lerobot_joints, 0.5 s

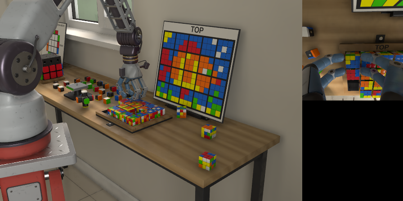R joints 46 47 98 0 35 112, 691 -420 821, 0 0 -100, -93 -37 0, 34, tips 19 -25 130, 18 25 130, -18 25 130, -18 -25 131. Torso joints 415. Base. Camera -568 -62 1286, 89 -31 -34, -34 -94 -2
{"j1.pos": 45.6, "j2.pos": 46.8, "j3.pos": 97.8, "j4.pos": 0.1, "j5.pos": 35.1, "j6.pos": 112.4, "grip.pos": 27, "thumb_x.pos": 18.5, "thumb_y.pos": -24.8, "thumb_z.pos": 130.0, "index_x.pos": 18.4, "index_y.pos": 25.3, "index_z.pos": 130.4, "middle_x.pos": -18.4, "middle_y.pos": 24.9, "middle_z.pos": 130.2, "ring_x.pos": -18.4, "ring_y.pos": -25.2, "ring_z.pos": 130.6, "t1.pos": 415.3, "forward.pos": 0.0, "left.pos": 0.0, "turn_left.pos": 0.0}

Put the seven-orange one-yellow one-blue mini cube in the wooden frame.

{"j1.pos": 51.9, "j2.pos": 43.1, "j3.pos": 102.0, "j4.pos": -0.6, "j5.pos": 34.8, "j6.pos": 105.8, "grip.pos": 27, "thumb_x.pos": 18.5, "thumb_y.pos": -24.7, "thumb_z.pos": 130.0, "index_x.pos": 18.4, "index_y.pos": 24.9, "index_z.pos": 130.3, "middle_x.pos": -18.4, "middle_y.pos": 24.6, "middle_z.pos": 130.1, "ring_x.pos": -18.4, "ring_y.pos": -25.8, "ring_z.pos": 130.5, "t1.pos": 415.3, "forward.pos": 0.0, "left.pos": 0.0, "turn_left.pos": 0.0}
